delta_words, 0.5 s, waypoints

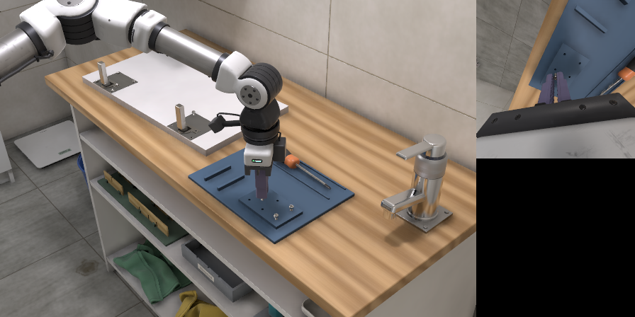R 20 714 922, 1 100 0, 15 0 99, 8. Camera 778, -2 57 82, 100 4 0

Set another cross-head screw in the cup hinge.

R left 30 up 70 away 50 tipnear 1 ccw 53 close 8
